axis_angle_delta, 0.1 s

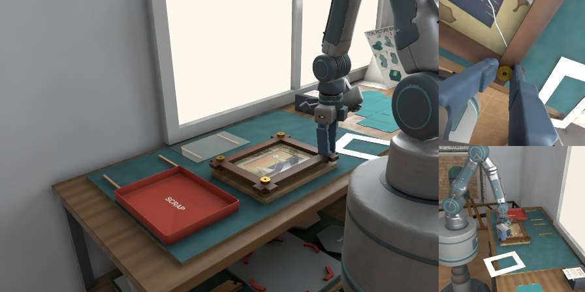R 383 -59 70, 2 -6 -100, 46 -88 6, 24. Base. Camera -416 672 557, 83 -39 -40, -45 -89 -6

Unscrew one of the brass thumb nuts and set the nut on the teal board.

position: 0.2 0.2 0.0; rotation: 0.00 0.00 1.00 12.0; gripper: 1.6
